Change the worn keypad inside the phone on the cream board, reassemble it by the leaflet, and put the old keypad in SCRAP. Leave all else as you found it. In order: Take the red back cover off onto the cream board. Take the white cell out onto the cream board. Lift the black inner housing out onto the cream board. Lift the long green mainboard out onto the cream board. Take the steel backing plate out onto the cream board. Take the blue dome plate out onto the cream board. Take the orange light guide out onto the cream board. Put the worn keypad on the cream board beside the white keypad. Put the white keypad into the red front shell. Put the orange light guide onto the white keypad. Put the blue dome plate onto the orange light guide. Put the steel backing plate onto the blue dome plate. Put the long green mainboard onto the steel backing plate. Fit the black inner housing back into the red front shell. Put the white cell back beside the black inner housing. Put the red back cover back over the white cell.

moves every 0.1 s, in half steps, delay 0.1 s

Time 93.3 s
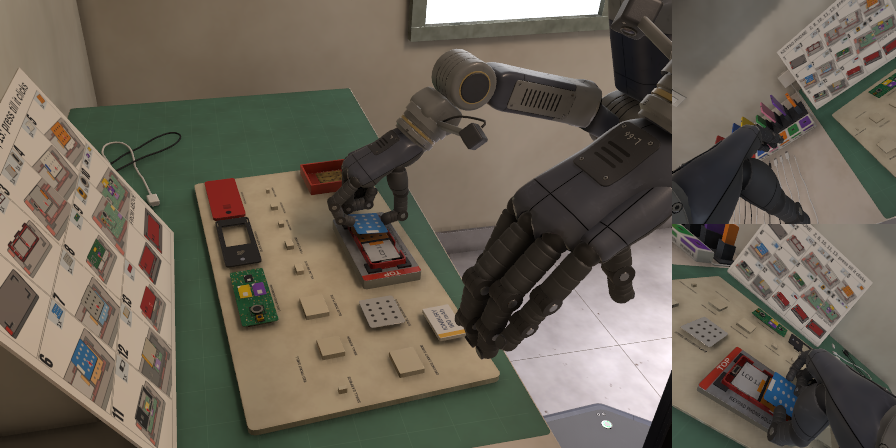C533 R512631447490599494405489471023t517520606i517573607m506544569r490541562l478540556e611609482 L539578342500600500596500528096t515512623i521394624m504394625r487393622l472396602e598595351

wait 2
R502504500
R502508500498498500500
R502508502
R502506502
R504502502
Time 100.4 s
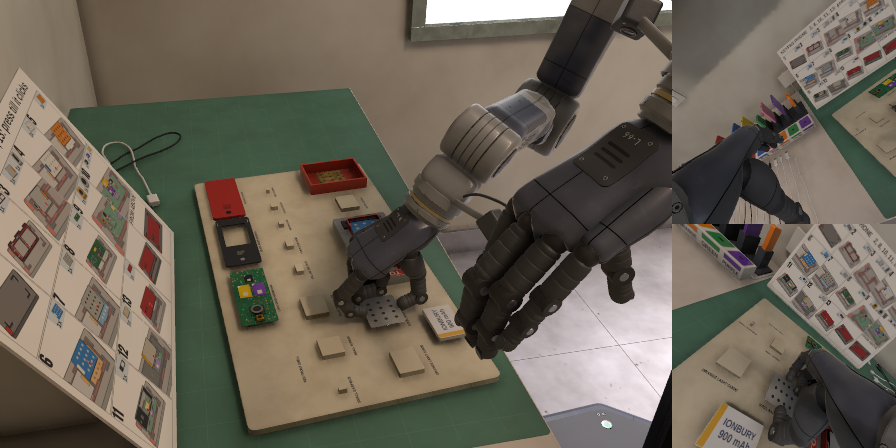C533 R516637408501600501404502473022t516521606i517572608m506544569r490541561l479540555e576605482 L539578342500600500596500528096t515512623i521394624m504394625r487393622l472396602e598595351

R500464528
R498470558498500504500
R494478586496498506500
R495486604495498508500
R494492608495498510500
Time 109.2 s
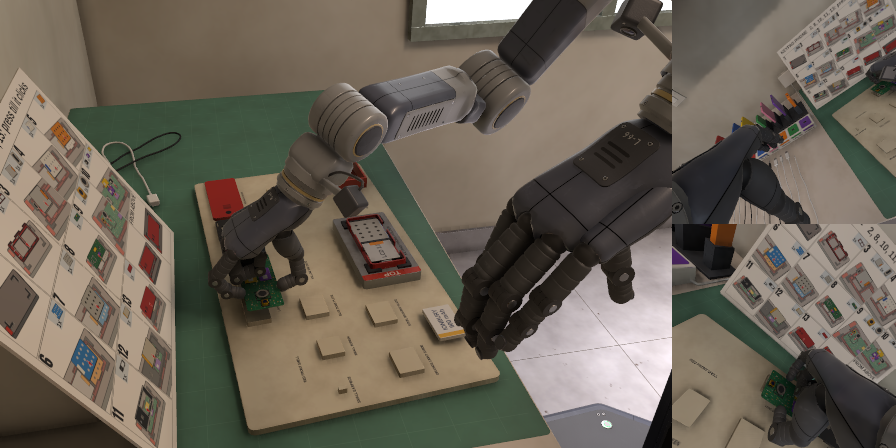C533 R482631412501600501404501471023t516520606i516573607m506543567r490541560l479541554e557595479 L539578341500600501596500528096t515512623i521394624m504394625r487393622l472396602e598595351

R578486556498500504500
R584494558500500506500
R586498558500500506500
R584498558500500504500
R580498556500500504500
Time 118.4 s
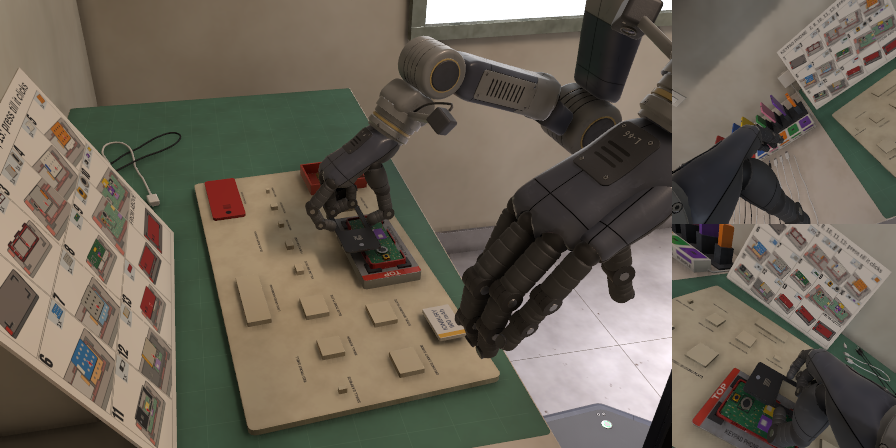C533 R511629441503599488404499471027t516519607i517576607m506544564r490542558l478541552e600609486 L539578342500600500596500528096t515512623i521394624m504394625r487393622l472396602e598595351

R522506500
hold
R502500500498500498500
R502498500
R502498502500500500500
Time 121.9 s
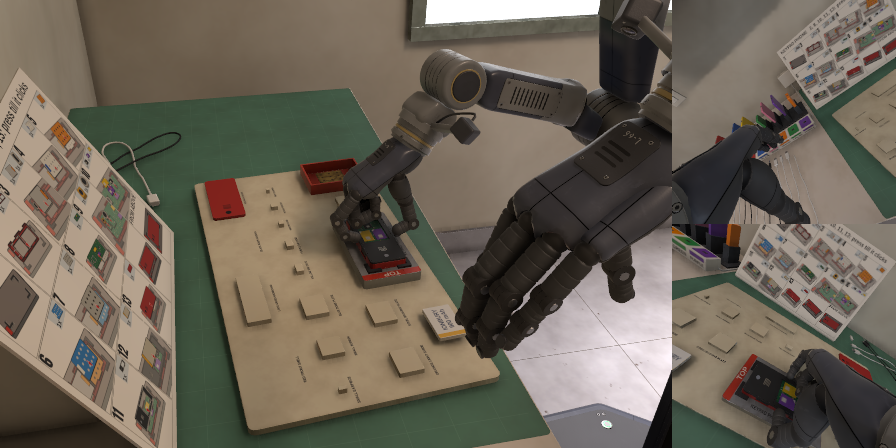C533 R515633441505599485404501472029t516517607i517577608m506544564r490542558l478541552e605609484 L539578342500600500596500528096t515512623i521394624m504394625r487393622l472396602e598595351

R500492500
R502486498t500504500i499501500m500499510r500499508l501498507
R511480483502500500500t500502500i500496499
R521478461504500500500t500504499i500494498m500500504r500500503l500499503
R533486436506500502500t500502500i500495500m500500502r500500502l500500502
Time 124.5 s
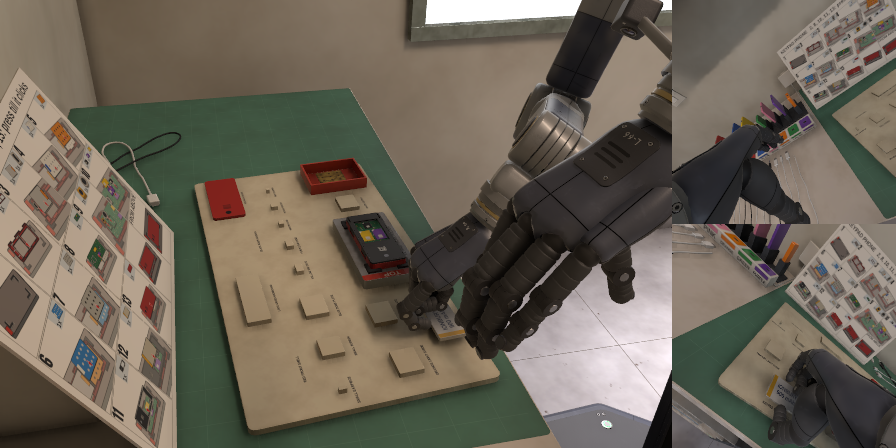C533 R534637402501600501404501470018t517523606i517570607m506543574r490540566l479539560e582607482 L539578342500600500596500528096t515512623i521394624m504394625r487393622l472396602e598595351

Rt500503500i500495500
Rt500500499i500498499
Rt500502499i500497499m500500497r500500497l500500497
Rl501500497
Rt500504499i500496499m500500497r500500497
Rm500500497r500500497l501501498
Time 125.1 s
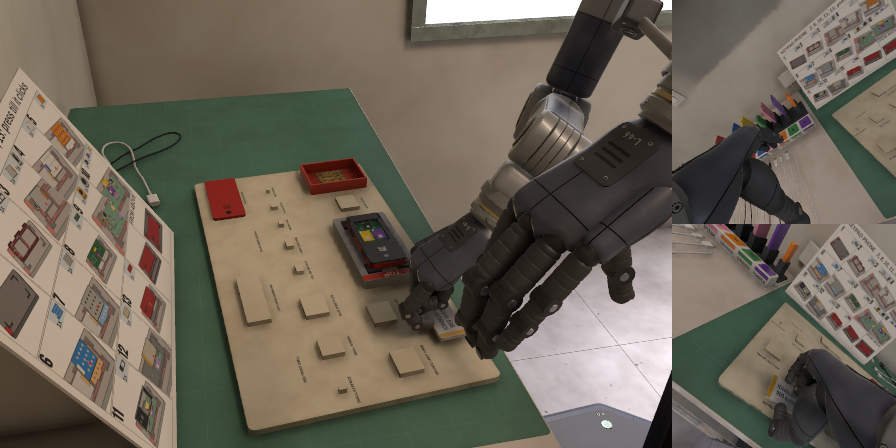C533 R534637402501600500404501470017t517524607i517568608m506544571r490540563l479539557e582607482 L539578342500600500596500528096t515512623i521394624m504394625r487393622l472396602e598595351

Ri501496499m500500497l500500498
Rm500500497r500500497l500500498
Rm500500497r500501497l500500498
R500498500
R502496500m500501498r500501498l500501498
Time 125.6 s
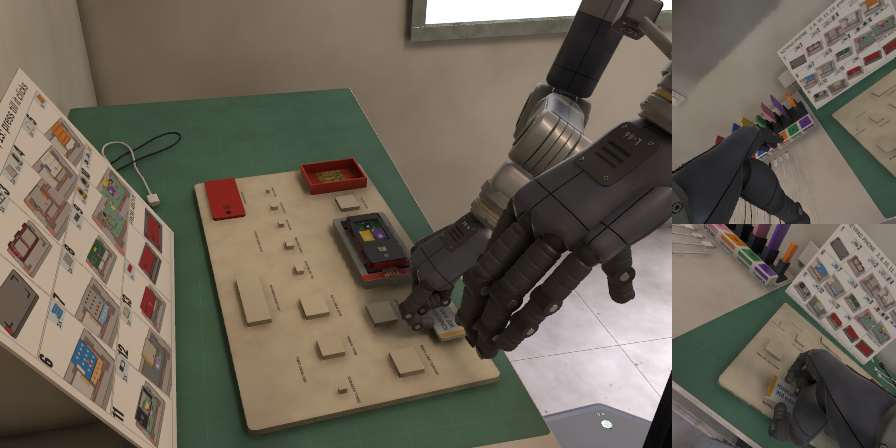C533 R534637402501600501404501470017t517524607i517568608m506544567r490541559l479540554e581607482 L539578342500600500596500528096t515512623i521394624m504394625r487393622l472396602e598595351

R502492502
R502486504
R497478512
R490470523
R479472547498500502500
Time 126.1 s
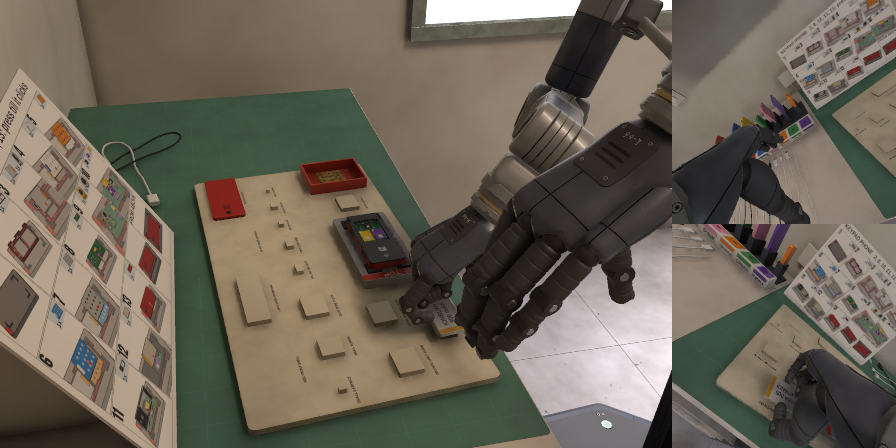C533 R533633403501600500405501470017t517524607i518568608m506545565r490541558l478541552e581607483 L539578342500600500596500528096t515512623i521394624m504394625r487393622l472396602e598595351

R467480570494500504500
R462488585492500503500
R459492591492500503500
R459494591492502503500
R459494589492502503500
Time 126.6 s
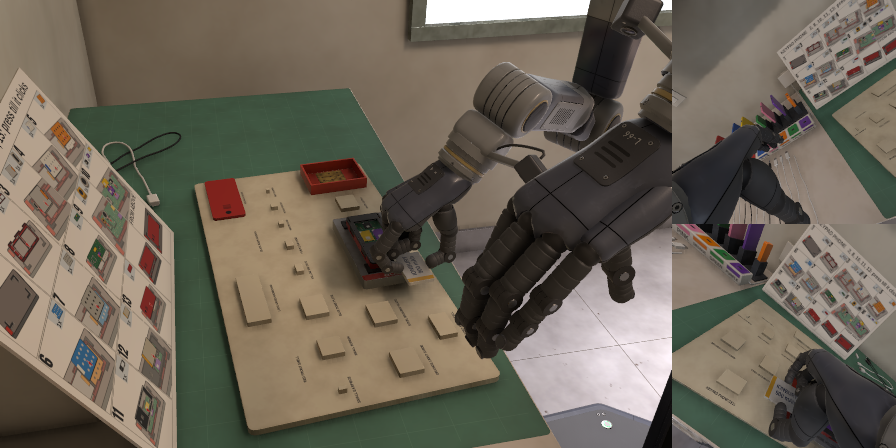C533 R523629423499600494404497471017t517524607i518568608m506545565r490541558l478541552e601609486 L539578342500600500596500528096t515512623i521394624m504394625r487393622l472396602e598595351

R460496585494500504500
R464500578496500504500
R474506558
R485510537
R495508518
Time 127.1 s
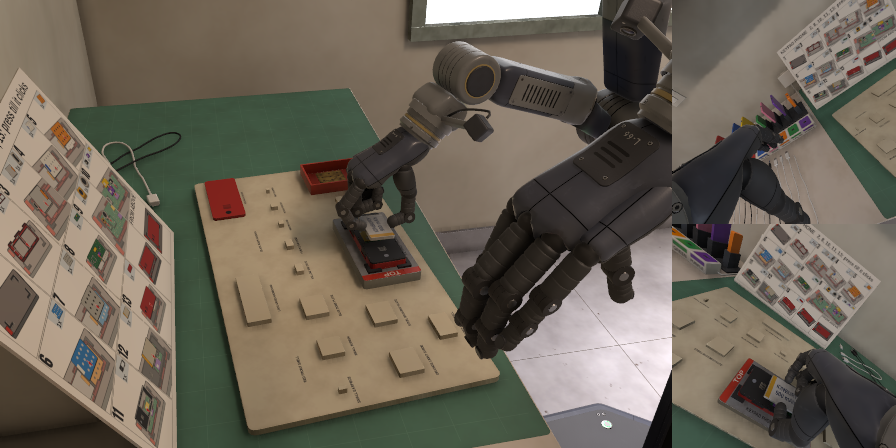C533 R514629443496599490404493471017t517524607i518568608m506545565r490541558l478541552e608609483 L539578342500600500596500528096t515512623i521394624m504394625r487393622l472396602e598595351

hold
hold
hold
R502498502498500500500
hold
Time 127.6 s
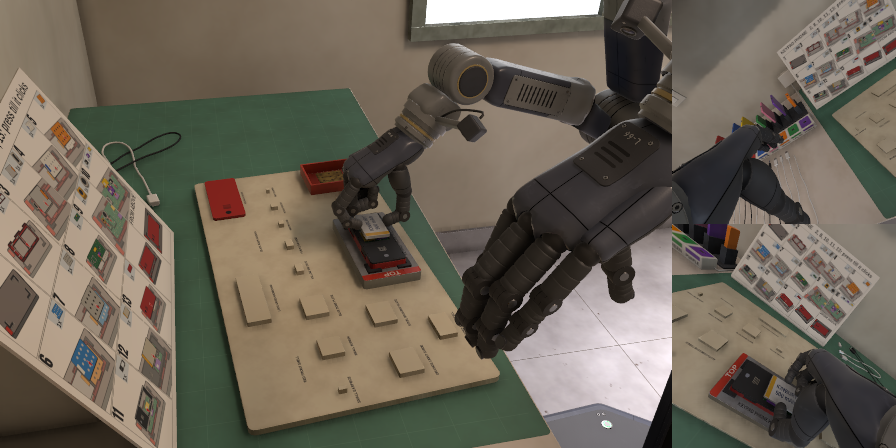C533 R514630444496599489404493471017t517524607i518568608m506545565r490541558l478541552e608609483 L539578342500600500596500528096t515512623i521394624m504394625r487393622l472396602e598595351

hold
hold
R500500500494502498500
R500500500490504497500
R500502502492502499500
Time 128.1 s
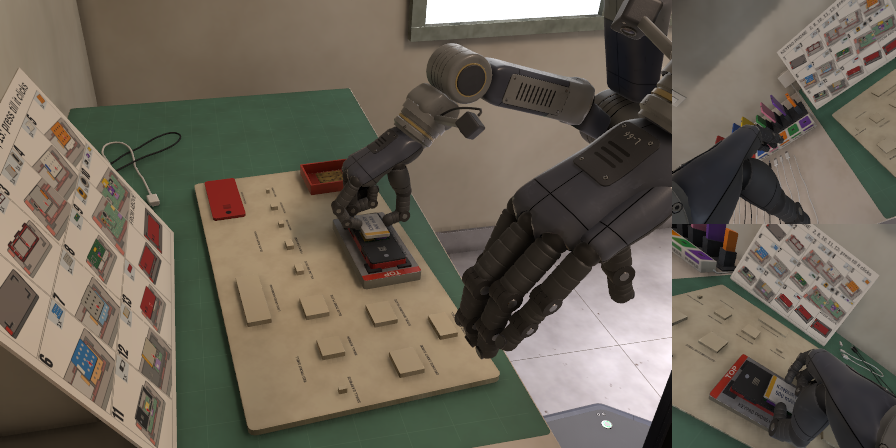C533 R513630444497599485404494473017t517524607i518568608m506545565r490541558l478541552e608609483 L539578342500600500596500528096t515512623i521394624m504394625r487393622l472396602e598595351

R502506502496500500500
R502506500
R502504500
R504502504
R504500506
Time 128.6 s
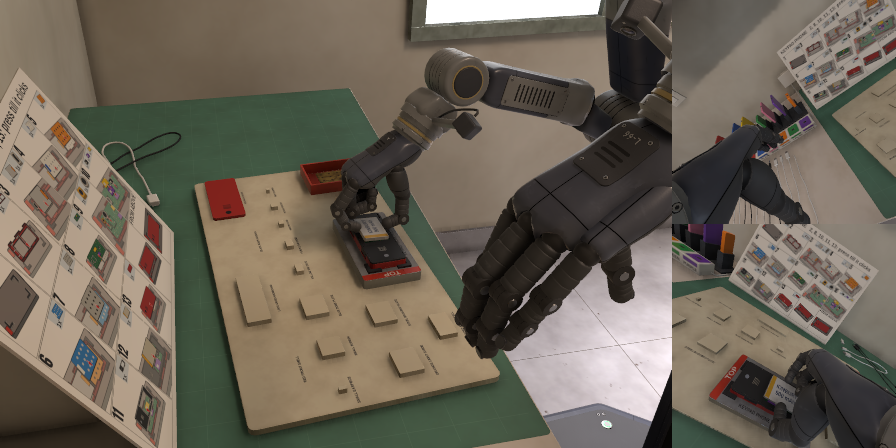C533 R513632444498599484404493473017t517524607i518568608m506545565r490541558l478541552e609609483 L539578342500600500596500528096t515512623i521394624m504394625r487393622l472396602e598595351

R502500504504500498500
R502502502508500495500
R502502500511500493500
R500502500509500493500t500502499m500500499r500501500
Rt500501500i500499500m500500499
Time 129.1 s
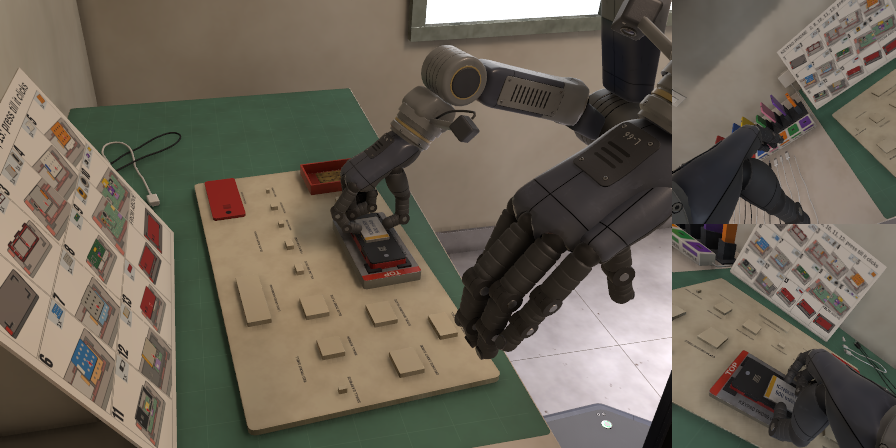C533 R514632444502599490404500473017t517524607i518569608m506545565r490542558l478541552e605609484 L539578342500600500596500528096t515512623i521394624m504394625r487393622l472396602e598595351

Rt500499500i500501500m500500501r500499500
Rt500498500i500503500m500500501r500499500
Rt500496500i500504500
Rt500498500m500500501r500500501l500500501
Ri499502500m500499502r500500502
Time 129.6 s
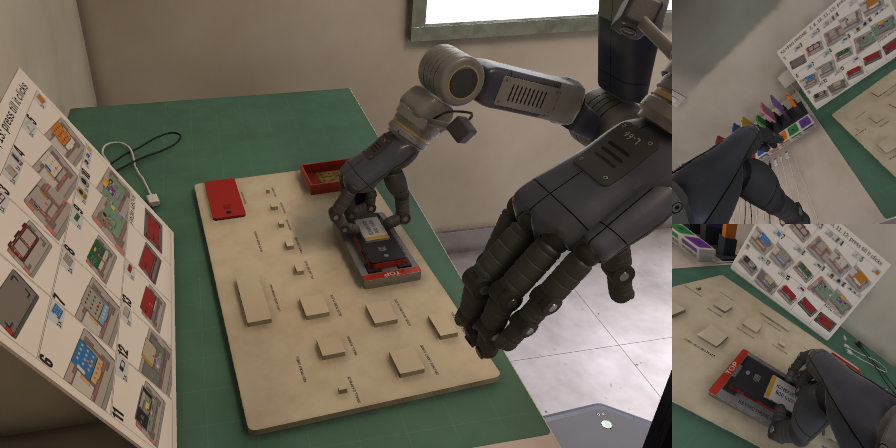C533 R514632445503600491404500473022t517521607i518572608m506545566r490541558l478541553e604609485 L539578342500600500596500528096t515512623i521394624m504394625r487393622l472396602e598595351

Rl500500502
hold
Rl500499501
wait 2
R502492502
R500484502t499497500i500504500m500500502r500500501l501500501
R483478511t499494501i500506501m500500504r500499503l501500502
R464478521i499505500m500500505r500498503l501499503
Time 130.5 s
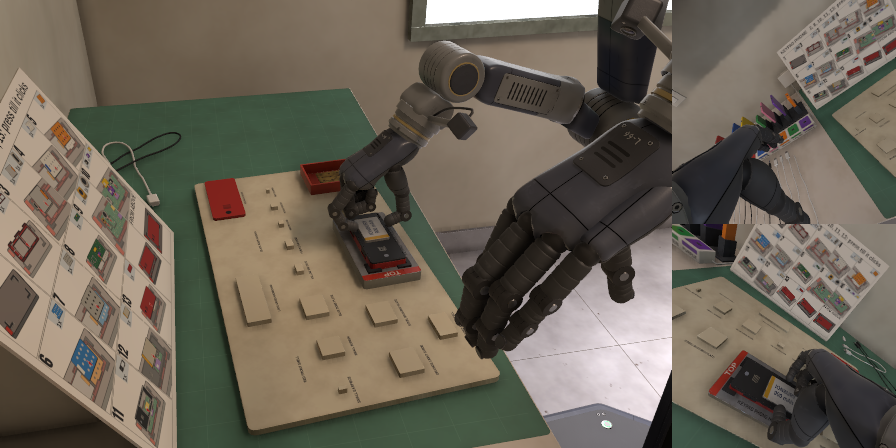C533 R513630445503600490404500473025t516520607i517575608m506544568r490541560l478539555e602609485 L539578342500600500596500528096t515512623i521394624m504394625r487393622l472396602e598595351

R439486536502500500500m500500504r500499503
R421496544504500500500m500500503r500500502l500500502e421488534
R410502550504500500500r500500502
R408504554506500502500r500500502l500500502
R408502552506498502500
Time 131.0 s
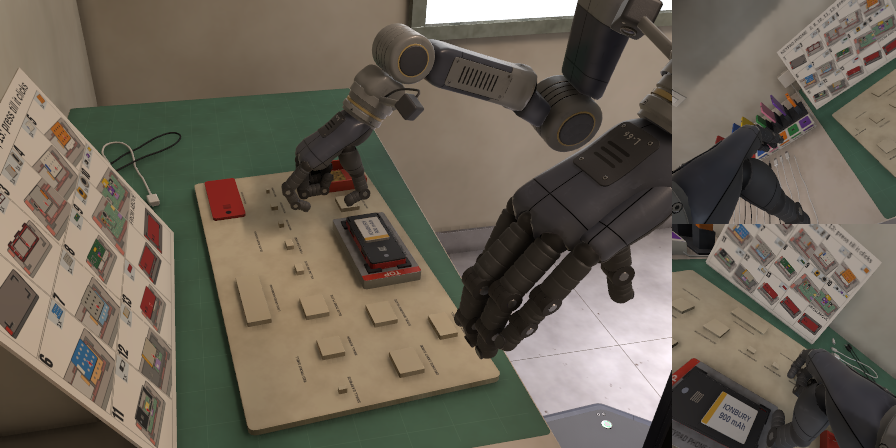C533 R493628456503600493404501472031t516515608i516579608m506543574r490540565l479539558e582606494 L539578342500600500596500528096t515512623i521394624m504394625r487393622l472396602e598595351

R410502550506498502500r500501501
R410504550506500502500
R408506550506500502500
R414510548506500502500
R425518543
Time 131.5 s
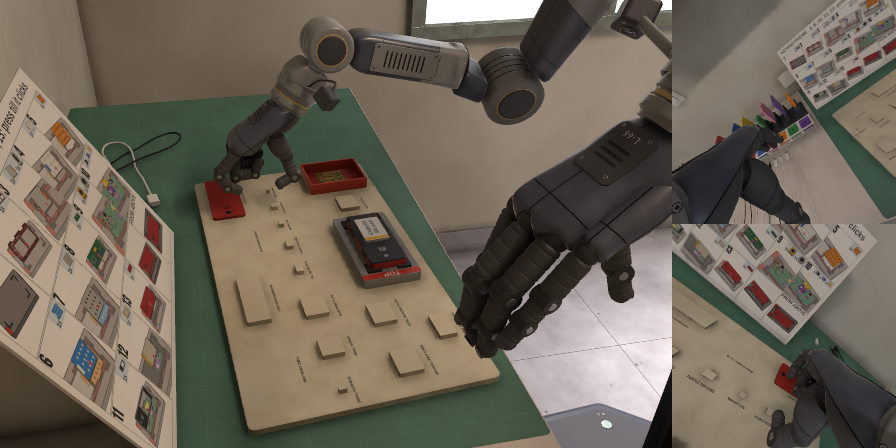C533 R468630470503600499404502471031t516515608i516579608m506543574r490540566l479539560e562596499 L539578342500600500596500528096t515512623i521394624m504394625r487393622l472396602e598595351

R450526528
R477530514
R494520504
hold
hold
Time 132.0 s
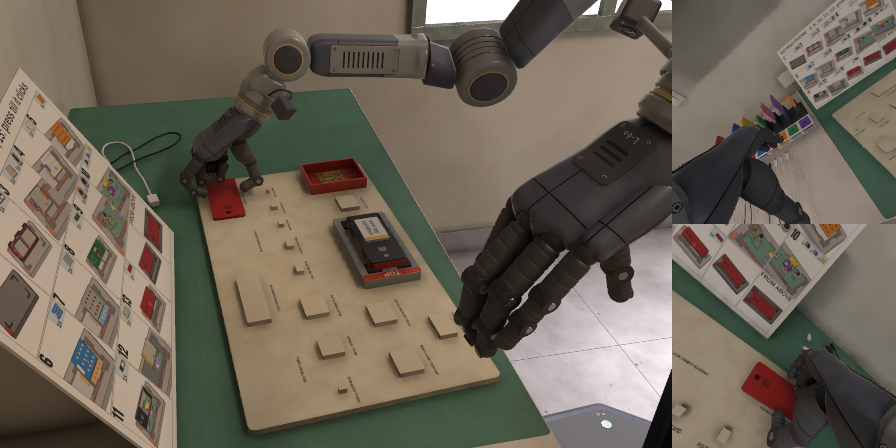C533 R458636475502600500404502472031t516515608i516579608m506543574r490540566l479539560e557592499 L539578342500600500596500528096t515512623i521394624m504394625r487393622l472396602e598595351

hold
hold
R502506502
R500512502
R502512500
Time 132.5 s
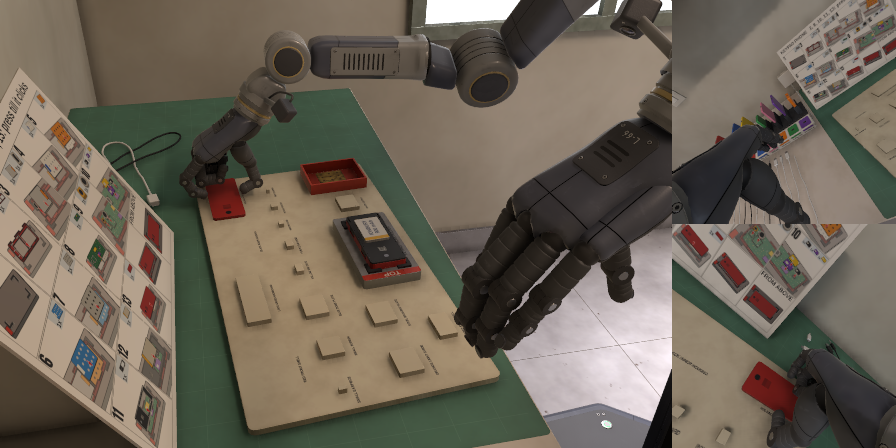C533 R458638475502600500404502472031t516515608i516579608m506543574r490540566l479539560e557593499 L539578342500600500596500528096t515512623i521394624m504394625r487393622l472396602e598595351

R502506500
hold
hold
Rt500503499i500496500
Rt500504499i500495500
hold
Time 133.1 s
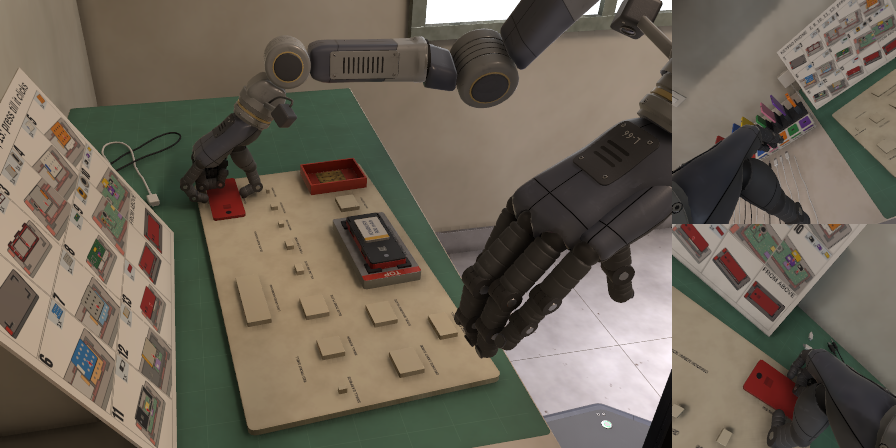C533 R458638475502600500404502472028t516517607i516576608m506543574r490540566l479539560e558593499 L539578342500600500596500528096t515512623i521394624m504394625r487393622l472396602e598595351

Rt500500501i500499499
Rt500502500i500497499m500500498r500500498l500501498
Rm500500497r500500497l501500497
Rt500503498i500496499m500500497l501500497
Rm500500497r500500497l501500497
Rt500503499m500500497r500500497
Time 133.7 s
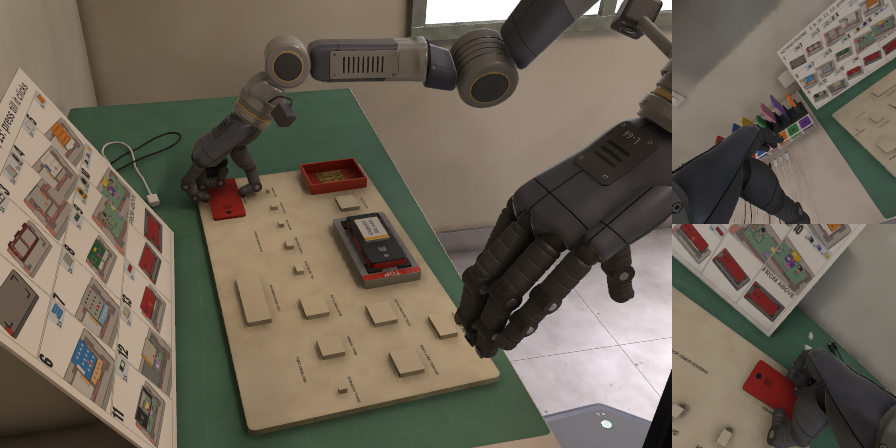C533 R458638475502600500404502472027t516518607i516576607m506544571r490540563l479539557e558593499 L539578342500600500596500528096t515512623i521394624m504394625r487393622l472396602e598595351

Ri501495499m500500497l500501498
hold
Rm500501498r499501498l500501499
R502498500
R502496500
R502492500
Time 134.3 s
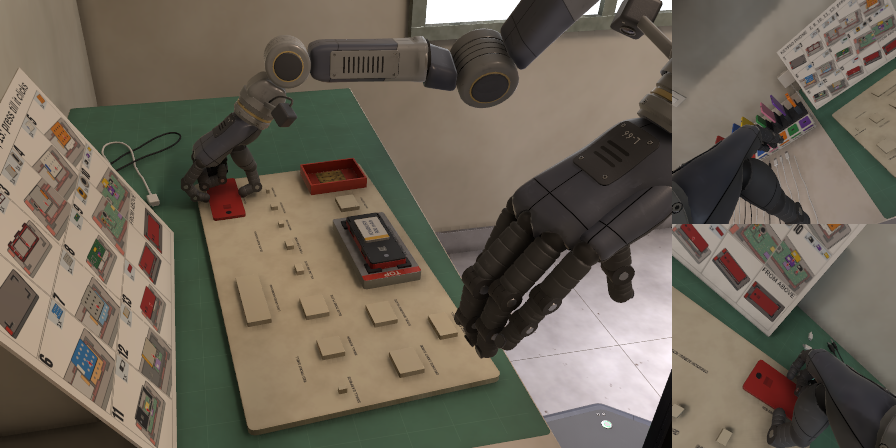C533 R458638475502600500404502472028t516517607i516576607m506545567r490541559l479541554e558593499 L539578342500600500596500528096t515512623i521394624m504394625r487393622l472396602e598595351

R502486500
R508474497
R517464491
R540466477
R563472462
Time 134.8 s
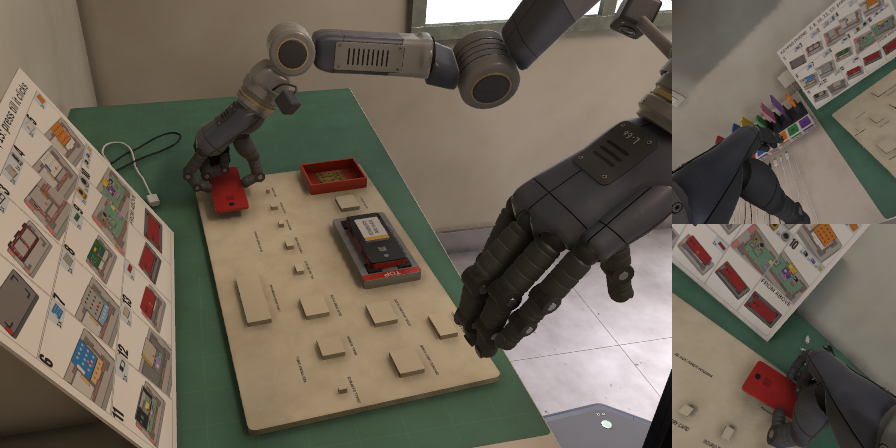C533 R462632473501600500404501472028t516517607i517576608m506545567r490541559l479541554e560594499 L539578342500600500596500528096t515512623i521394624m504394625r487393622l472396602e598595351

R578482453e550532496
R584490450498500500500
R588494450
R588496450498500500500
R586496448
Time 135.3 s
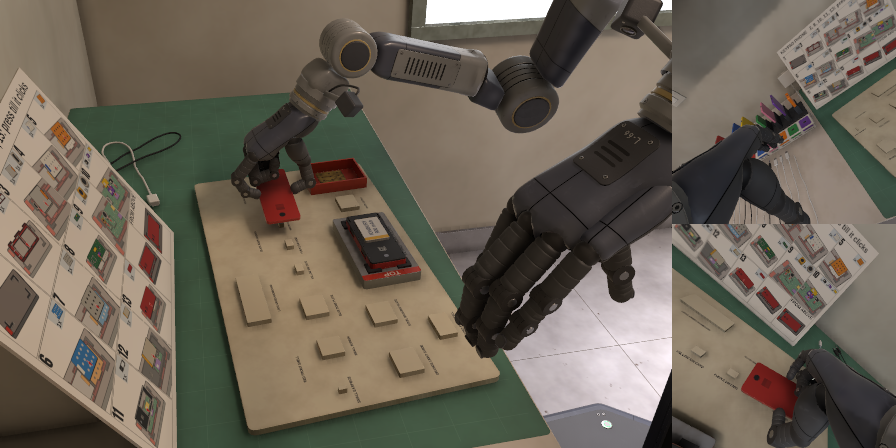C533 R484629460501600499404500472028t516517607i517576608m506545567r490541559l479541554e577604495 L539578342500600500596500528096t515512623i521394624m504394625r487393622l472396602e598595351

R586496448498498498500
R586494450496498498500
R586494450
R582496454
R573500459
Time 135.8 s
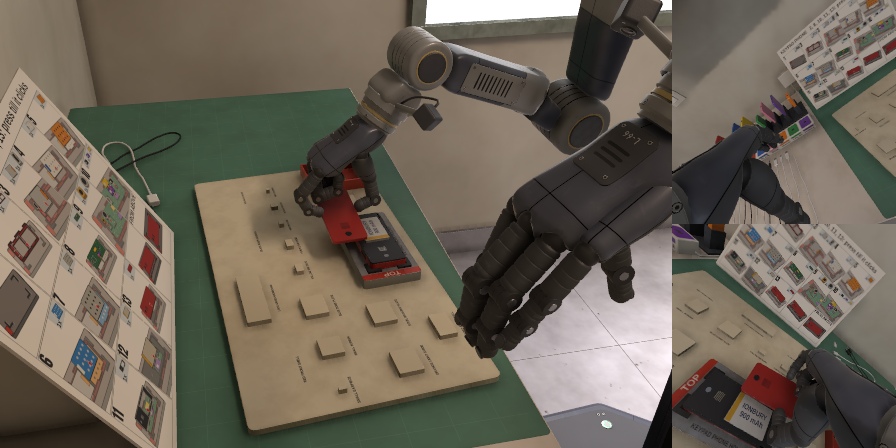C533 R507627446501600497404500471028t516517607i517576608m506545567r490541559l479541554e594609488 L539578342500600500596500528096t515512623i521394624m504394625r487393622l472396602e598595351

R554508470
R533512480
R515508491
R506502496
R502500500498500500500
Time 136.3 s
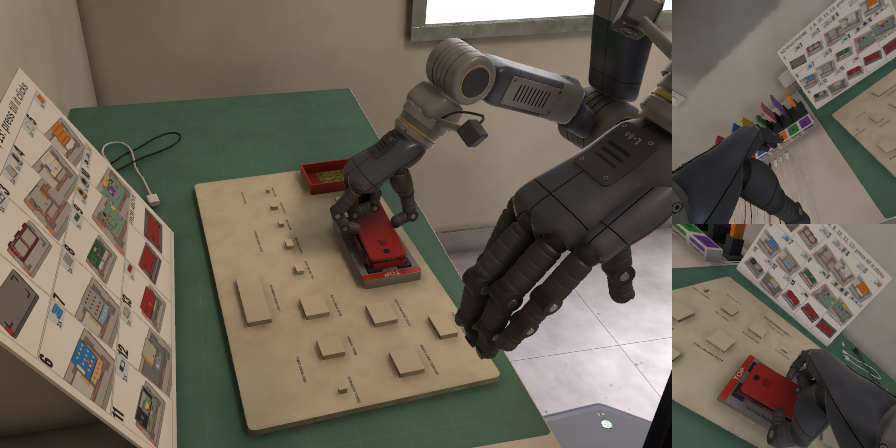C533 R515629441501600497404500471028t516517607i517576608m506545567r490541559l479541554e601609486 L539578342500600500596500528096t515512623i521394624m504394625r487393622l472396602e598595351

hold
hold
hold
R500498504490500497500
R500498506484502495500
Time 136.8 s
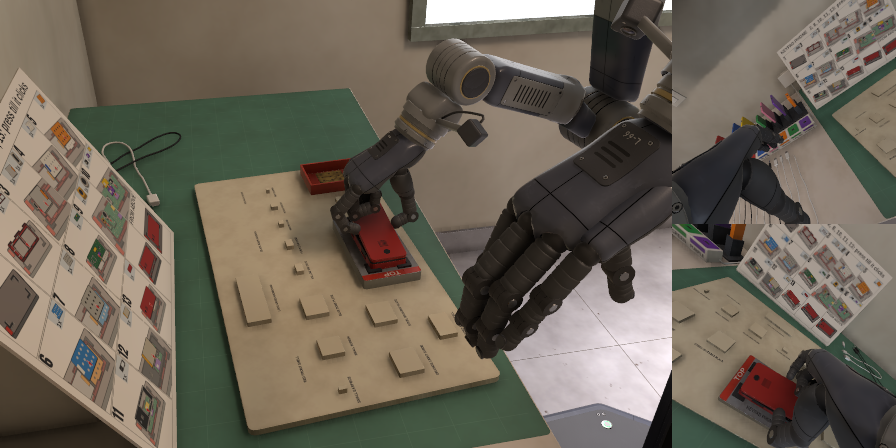C533 R515629441502600494404500471028t516517607i517576608m506545567r490541559l479541554e601609486 L539578342500600500596500528096t515512623i521394624m504394625r487393622l472396602e598595351

R500504504488502497500
R502508502
R502508502
R500508500
R502508500
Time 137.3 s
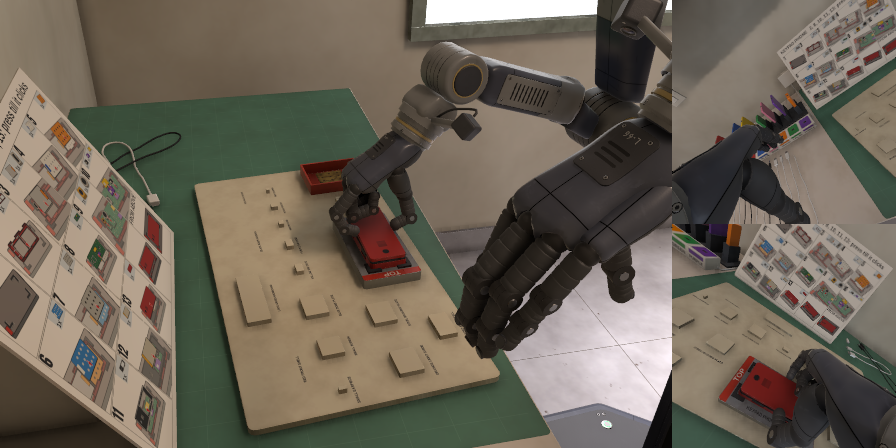C533 R514631441503599489404500472028t516517607i517576608m506545567r490541559l479541554e603609485 L539578342500600500596500528096t515512623i521394624m504394625r487393622l472396602e598595351

R502506502
R502504502
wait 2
Rt500502500i500498500
R500500500t500501500i500500501
Rt500498500i500502500
Ri500503500
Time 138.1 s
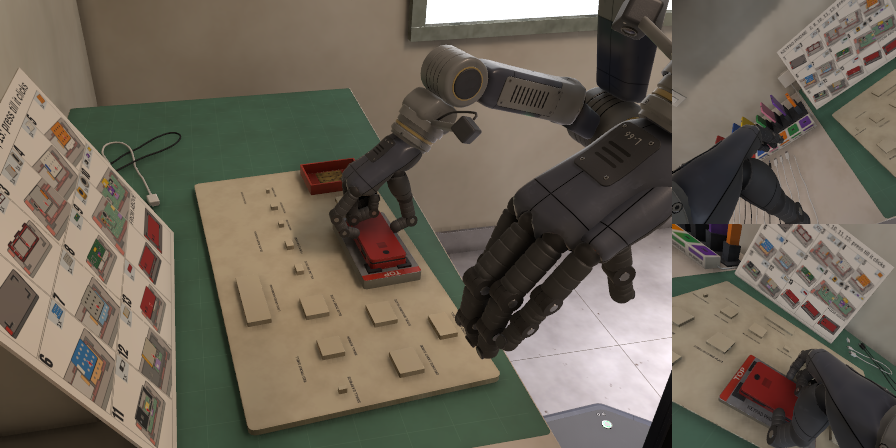C533 R515631441503599489404500472028t516517607i517576608m506545567r490541559l479541554e603609485 L539578342500600500596500528096t515512623i521394624m504394625r487393622l472396602e598595351

Rt500498500
hold
hold
R506480504
R511458511m500500502r500500501l500500501
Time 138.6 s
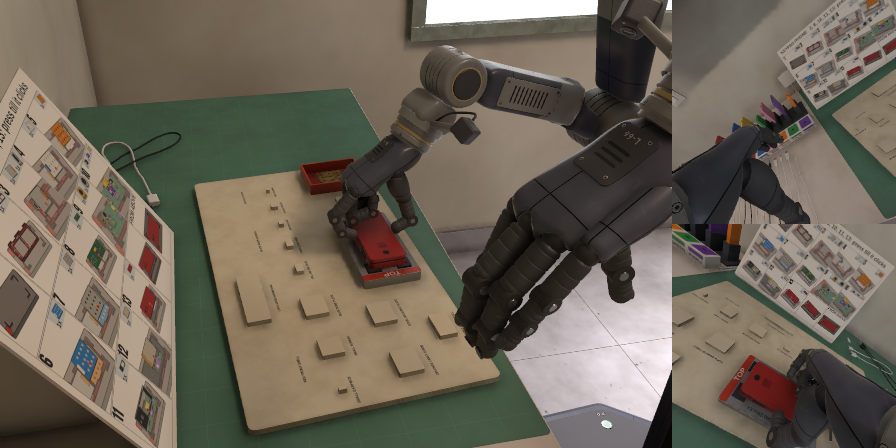C533 R515630441503599489404500472031t517515607i517578608m506545567r490541559l479541554e603609485 L539578342500600500596500528096t515512623i521394624m504394625r487393622l472396602e598595351

R524442526m500499504r500500503l500500502
R539432541t499500500i499500500m500499505r500500504l500500503
R549432550m500499505l500500502
R550438552500500498500r500500502l500500502
R543454543m500500502r500500502
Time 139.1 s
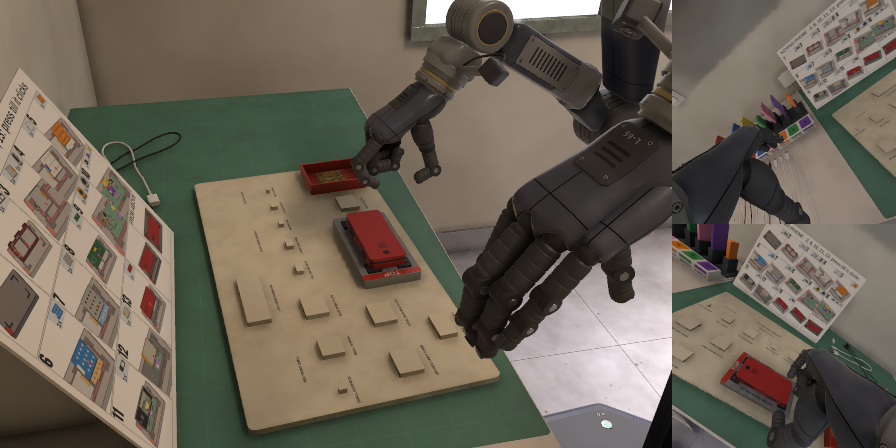C533 R525613451503599488404500472031t516515607i516578608m506543573r490541563l478540557e607609483 L539578342500600500596500528096t515512623i521394624m504394625r487393622l472396602e598595351

R530468532r500500502l500500501
R515484517
Rr500499501l501499501
hold
hold
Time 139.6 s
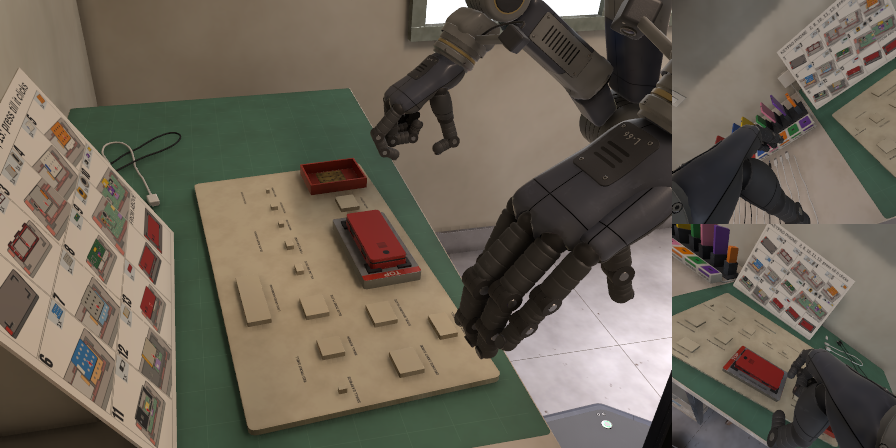C533 R528609455504599488404500472031t516515607i516578608m506543574r490540566l479540559e607609483 L539578342500600500596500528096t515512623i521394624m504394625r487393622l472396602e598595351

Rl500499501
hold
hold
hold
hold
